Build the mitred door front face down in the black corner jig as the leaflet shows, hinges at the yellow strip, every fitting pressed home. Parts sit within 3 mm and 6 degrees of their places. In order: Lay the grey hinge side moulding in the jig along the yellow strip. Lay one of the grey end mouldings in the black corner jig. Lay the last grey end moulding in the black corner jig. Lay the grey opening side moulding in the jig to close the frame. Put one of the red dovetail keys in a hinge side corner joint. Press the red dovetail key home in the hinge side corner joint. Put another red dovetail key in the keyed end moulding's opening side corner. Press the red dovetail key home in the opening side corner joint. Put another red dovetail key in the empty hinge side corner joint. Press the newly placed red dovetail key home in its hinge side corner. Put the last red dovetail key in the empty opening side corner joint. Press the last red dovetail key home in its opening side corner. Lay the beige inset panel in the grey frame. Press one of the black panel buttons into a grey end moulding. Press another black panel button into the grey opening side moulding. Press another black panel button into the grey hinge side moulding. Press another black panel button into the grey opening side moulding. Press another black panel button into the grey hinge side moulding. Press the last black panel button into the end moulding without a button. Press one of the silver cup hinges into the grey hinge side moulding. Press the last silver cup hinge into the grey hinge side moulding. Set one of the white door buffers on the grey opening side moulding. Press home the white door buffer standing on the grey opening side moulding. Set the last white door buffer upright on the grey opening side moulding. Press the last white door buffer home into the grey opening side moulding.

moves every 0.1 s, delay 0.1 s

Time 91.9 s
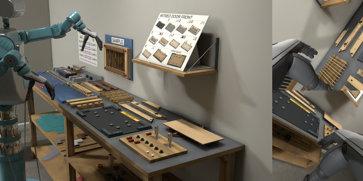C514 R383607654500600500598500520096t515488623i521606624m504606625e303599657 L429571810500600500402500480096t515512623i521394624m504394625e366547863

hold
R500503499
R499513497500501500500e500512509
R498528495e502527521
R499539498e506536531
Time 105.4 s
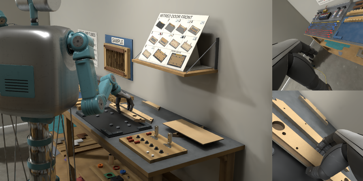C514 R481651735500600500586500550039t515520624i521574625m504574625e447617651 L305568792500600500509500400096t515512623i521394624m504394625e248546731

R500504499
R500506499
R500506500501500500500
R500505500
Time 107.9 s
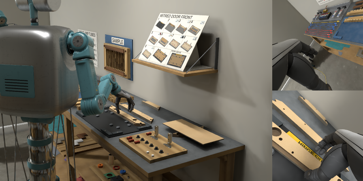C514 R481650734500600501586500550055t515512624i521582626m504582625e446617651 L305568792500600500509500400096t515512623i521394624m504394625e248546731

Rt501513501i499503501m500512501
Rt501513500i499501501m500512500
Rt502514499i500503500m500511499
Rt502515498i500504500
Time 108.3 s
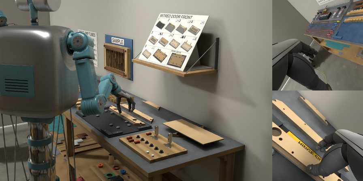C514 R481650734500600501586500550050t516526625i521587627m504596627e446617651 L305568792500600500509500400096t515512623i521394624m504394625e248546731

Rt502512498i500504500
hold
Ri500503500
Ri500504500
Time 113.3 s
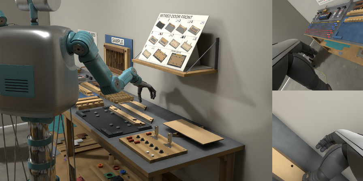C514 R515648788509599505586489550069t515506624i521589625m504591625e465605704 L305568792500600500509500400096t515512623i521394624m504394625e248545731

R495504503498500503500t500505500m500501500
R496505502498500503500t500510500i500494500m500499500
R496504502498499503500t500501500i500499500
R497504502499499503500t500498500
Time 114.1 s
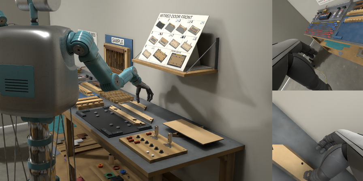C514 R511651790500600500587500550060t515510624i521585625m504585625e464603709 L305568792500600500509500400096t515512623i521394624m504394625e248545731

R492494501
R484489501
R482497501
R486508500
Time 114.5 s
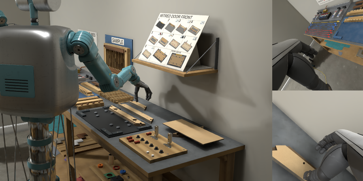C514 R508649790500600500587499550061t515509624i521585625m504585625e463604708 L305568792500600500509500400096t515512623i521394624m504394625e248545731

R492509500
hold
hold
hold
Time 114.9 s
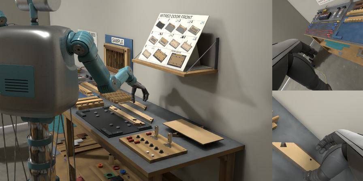C514 R504651790500600500587499550061t515509624i521585625m504585625e460605708 L305568792500600500509500400096t515512623i521394624m504394625e248545731

R500514500500501501500t500505500i500495500m500495500
R500525500
R500519500t500505500i500495500m500495500
R500506501500500500500t500504500i500495500m500495500
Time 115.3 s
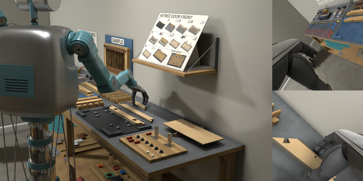C514 R504657790499600500587500549053t515513624i521581625m504581625e460605708 L305568792500600500509500400096t515512623i521394624m504394625e248545731

Rt500504500i500495500m500495500
R500500500t500504500i500495500m500495500
Rt500504500i500495500m500495500
Rt500504500i500495500m500495500
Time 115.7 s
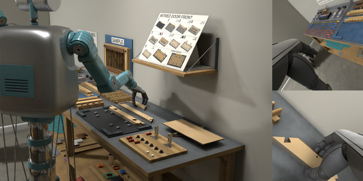C514 R504658790499600500587500549044t515517624i521576625m504576625e460605709 L305568792500600500509500400096t515512623i521394624m504394625e248545731

Ri500498500m500499500
Rt501513498i500493499m500497499
Rt501522495i500488497m500495498
Rt502524494i499486496m500493497
Rt502525494i499483496m500491498
R500494500t502524494m500490498
R500485500
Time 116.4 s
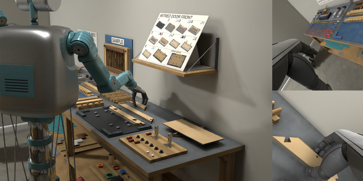C514 R504658790500600500587500549039t515520624i521574625m504574625e460605709 L305568792500600500509500400096t515512623i521394624m504394625e248545731

R500478495500497500500
R498475485500493500500
R495479472500488500500
R493485461500484500500e513515453
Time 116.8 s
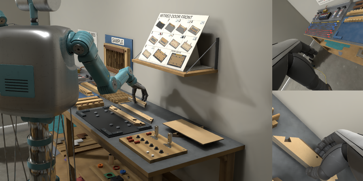C514 R504650788500600500585500553039t516519624i521573625m504574625e461607705 L305568792500600500509500400096t515512623i521394624m504394625e248545731

R492490454499481500500
R492494453499480500500
R492497453499479501500
R492499453500479501500
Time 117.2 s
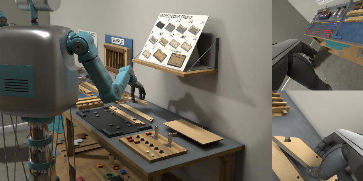C514 R501645770500600500568500573039t516519624i521573625m504573625e466612683 L305568792500600500509500400096t515512623i521394624m504394625e248545731

R492500452500480501500
R491500453500480501500
R492500453499480500500
R492500453499480500500
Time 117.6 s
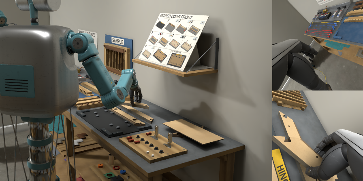C514 R497645751500600500544500590039t516519624i521573625m504573625e471610659 L305568792500600500509500400096t515512623i521394624m504394625e248545731

R492500453500480501500
R492501453500480501500
R492501453500480500500
R492500453500480500500e501468458
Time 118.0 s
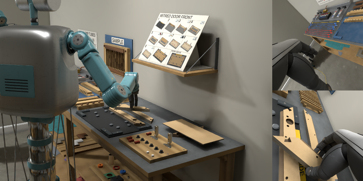C514 R494645731500600500516500599039t516519624i521573625m504573625e474600637 L305568792500600500509500400096t515512623i521394624m504394625e248545731

R492500453499480500500e498468463
R492501453499480500500e496469467
R493502453500480501500t501524494e492473471
R493503453500480501500e480488477
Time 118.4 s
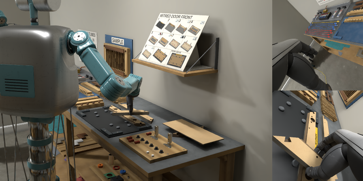C514 R490645711501600500487500599039t516519624i521573625m504573625e473586621 L305568792500600500509500400096t515512623i521394624m504394625e248545731

R493504455499480500500e471501483
R492506457499481500500e469508489
R493510464499485500500e476507493
R495514476499490500500e487505497
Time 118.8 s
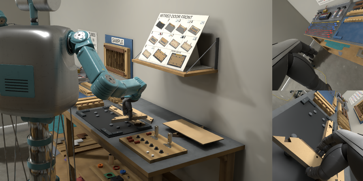C514 R487646692501600500460500591039t515519624i521573625m504573625e463584613 L305568792500600500509500400096t515512623i521394624m504394625e248545731

R497513488499494501500e496502499
R499507496
R500502499
hold
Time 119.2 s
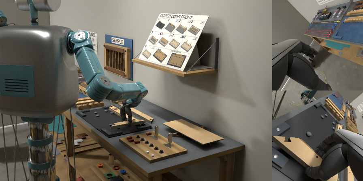C514 R486651685500600500450500587039t515519624i521573625m504573625e459585612 L305568792500600500509500400096t515512623i521394624m504394625e248545731

hold
R500501500500500499500
R500503500500499498500
R499505500501499498500
R499506502
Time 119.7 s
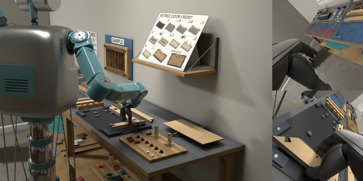C514 R486652685501600500450501587039t515519624i521573625m504573625e459585612 L305568792500600500509500400096t515512623i521394624m504394625e248545731

R499505502
R499505501
R500506500
R500506500
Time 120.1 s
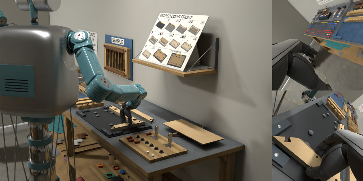C514 R486654686502600501450500586039t515519624i521573625m504573625e459587613 L305568792500600500509500400096t515512623i521394624m504394625e248545731

R500505500
R500505500
R500504500
hold
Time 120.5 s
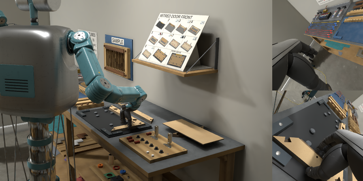C514 R486656686502600501450500586039t515519624i521573625m504573625e458588613 L305568792500600500509500400096t515512623i521394624m504394625e248545731

hold
R500500500t500514498i500491499m501495499
R500499500t500501500i500499500m500499500
Rt500499500i500501500m500501500
R500498500t500499500i500502500m500502500
R500488500t500499500i500502500m500502500
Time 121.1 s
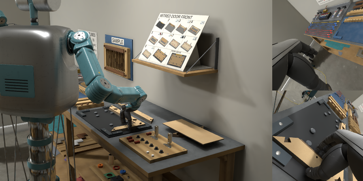C514 R486656686502600501450500586042t515517625i521574626m504574626e459588613 L305568792500600500509500400096t515512623i521394624m504394625e248545731

R502477500500501500500t500498500i500502500m500503500
R510471496500505500500t500493500i500507500m500507500e495498496
R521470491500510500500t500492500i500509500m500509500e491504499
R535470486500516501500e490510503
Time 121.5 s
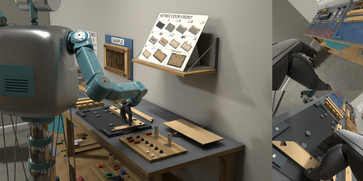C514 R487648685502600500452501588048t515515625i521577626m504578626e458586612 L305568792500600500509500400096t515512623i521394624m504394625e248546731

R545471481500522501500e497505503
R550475478500526500500t500499500
R550480477500527500500
R547488476500528500500
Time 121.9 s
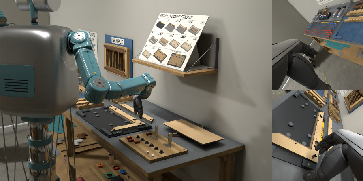C514 R505636678501600500480500598061t515508625i521585626m504585626e456587612 L305568792500600500509500400096t515512623i521394624m504394625e248546731

R543495476500528500500
R539499476499529500500
R536500477500529500500
R532501477500529499500
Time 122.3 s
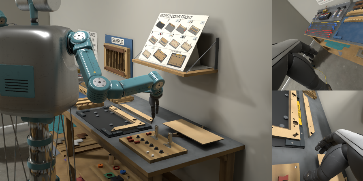C514 R523633668500600500521500598061t515508625i521585626m504585626e458587612 L305568792500600500509500400096t515512623i521394624m504394625e248546731

R528503477500528499500
R523508477499528500500
R518514477500529500500
R514520477500529499500
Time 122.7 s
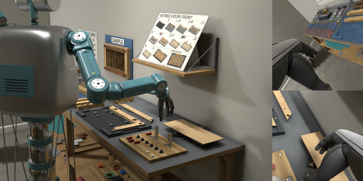C514 R535634658500600500558500581061t515508625i521585626m504585626e457588613 L305568792500600500509500400096t515512623i521394624m504394625e248546731

R510525479500527499500
R506526485499520500500
R504523491499512500500
R502514496
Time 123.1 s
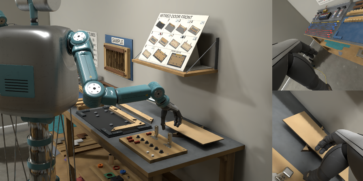C514 R540644650499600500584500554061t515508625i521585626m504585626e452594616 L305568792500600500509500400096t515512623i521394624m504394625e248546731

R500505499500502499500
hold
R500500500500500500500
hold
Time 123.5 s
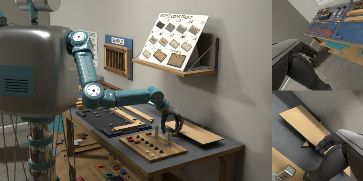C514 R540647649500600500587500550061t515508625i521585626m504585626e451596617 L305568792500600500509500400096t515512623i521394624m504394625e248546731

hold
R500510500
R500518501
R504514503
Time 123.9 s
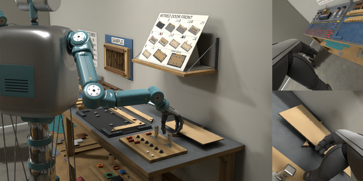C514 R540649649500600500587500550061t515508625i521585626m504585626e451596618 L305568792500600500509500400096t515512623i521394624m504394625e248546731

R509505505
R512500506
R512500507
R511500507
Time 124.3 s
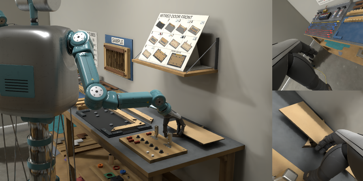C514 R543652651500600500587500550061t515508625i521585626m504585626e455597620 L305568792500600500509500400096t515512623i521394624m504394625e248546731

R511500507
R511500506
R511500506
R507500504m501501499
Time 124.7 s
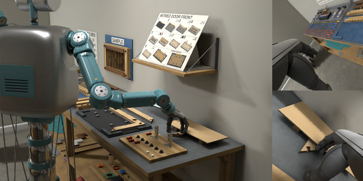C514 R548652653500600500587500550061t515508625i521585626m504585626e459597622 L305568792500600500509500400096t515512623i521394624m504394625e248546731

hold
hold
R498497499
R496492498
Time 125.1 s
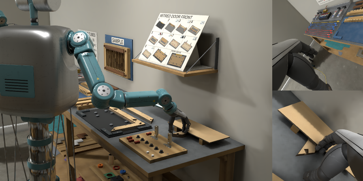C514 R550652654500600500587500550061t515508625i521585626m505585625e461597623 L305568792500600500509500400096t515512623i521394624m504394625e248546731

R496484498
R498480499m499500501
R500486500
R501495500
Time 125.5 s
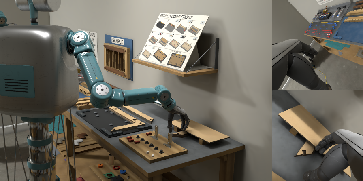C514 R549647654500600500587500550062t515508625i521585626m505585625e460596621 L305568792500600500509500400096t515512623i521394624m504394625e248546731

R500499500
hold
hold
hold
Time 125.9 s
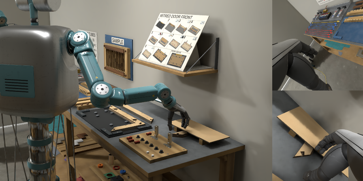C514 R549645654500600500587500550062t515508625i521585626m504585626e460595620 L305568792500600500509500400096t515512623i521394624m504394625e248546731

Rt501507500i500508500m500508500
Rt502517500i500505500m500512500
Rt501515501i500504500m500512500
Rt501513500i500503500m500513499
Rt501513499m500511499
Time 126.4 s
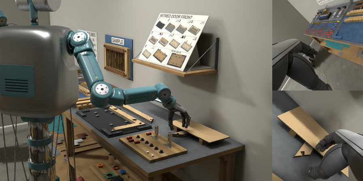C514 R549645654500600500587500550057t516521625i521590626m504596626e460595620 L305568792500600500509500400096t515512623i521394624m504394625e248546731

Rt502514499m500509499
Rt502512499i500502500
Ri500502500
hold
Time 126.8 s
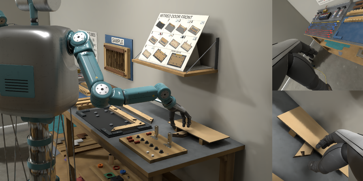C514 R549645654500600500587500550050t518535624i521593626m504607625e460595620 L305568792500600500509500400096t515512623i521394624m504394625e248546731

Ri500502500
Ri500502500
Ri500502500
Ri500502500
R499501502498505500500i500502500
R498501505494516501500i500502500
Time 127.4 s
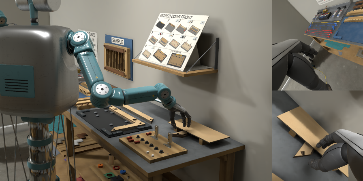C514 R549645654500600500587500550049t519538624i521597626m504607625e460595620 L305568792500600500509500400096t515512623i521394624m504394625e248546731

R497501508491524501500i500502500
R497500508490526500500i500503499
R497500508489527500500i500503499
R497500508489527500500i500503499
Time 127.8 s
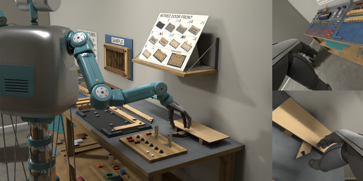C514 R547646656498599489597505523050t519538624i521600626m504608625e459600625 L305568792500600500509500400096t515512623i521394624m504394625e248546731

R497501510490527501500i500501500
R496501513490526502500
R495501514490526504500
R494501514490527505500i500501500
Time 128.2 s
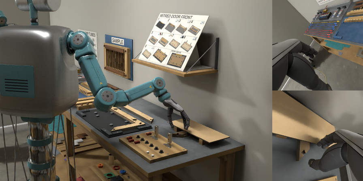C514 R545646659490597478598507483051t519538624i521602625m504608625e464605637 L305568792500600500509500400096t515512623i521394624m504394625e248546731

R493501516491527506500
R492502518492526506500i500502500
R492505518494521505500i500503499
R493509515496513504500i500503499
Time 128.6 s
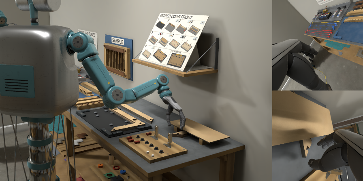C514 R542646666472592473584509446052t519538624i521603625m504608625e473607653 L305568792500600500509500400096t515512623i521394624m504394625e248546731

R494510510498505502500i500503499
R497506505
R499502502500500500500
hold
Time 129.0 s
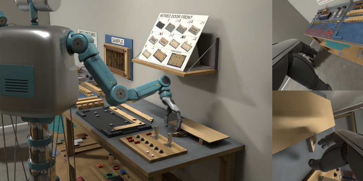C514 R539649670466590473576509436054t519538624i521607624m504608625e475607659 L305568792500600500509500400096t515512623i521394624m504394625e248546731

hold
R500508498
R499514497
R499513498
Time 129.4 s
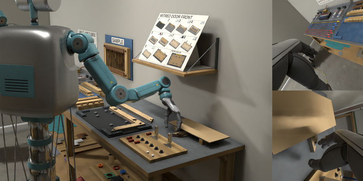C514 R539651670466590473576509436054t519538624i521607624m504608625e475607660 L305568792500600500509500400096t515512623i521394624m504394625e248546731

R499508500500500499500
R500505499
R501504497i502500500
R505503490i504499500
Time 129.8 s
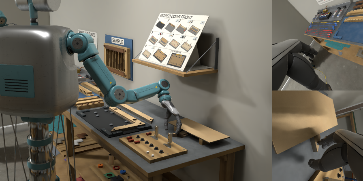C514 R539654670468591472576507436054t519538624i520607624m504608625e474608660 L305568792500600500509500400096t515512623i521394624m504394625e248546731

R509503484i505500500
R514504479i506503499
R518502477i505505498
R520499477i500505498
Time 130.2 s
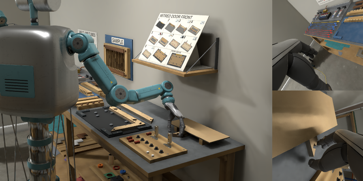C514 R544655663467590473576508436053t519538624i525605625m504608625e475607658 L305568792500600500509500400096t515512623i521394624m504394625e248546731

R520499477i497503499
R515500475t500503499i496502500
R508500472t499503499
R501500471t498502499
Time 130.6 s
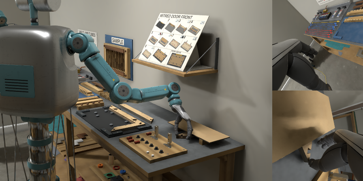C514 R551654653467590473576509436053t519539624i522607624m504608625e480603655 L305568792500600500509500400096t515512623i521394624m504394625e248546731

R496500470t499501499i499499500
R493500470t500499500i499497501
R494499470
R495500470t501499501
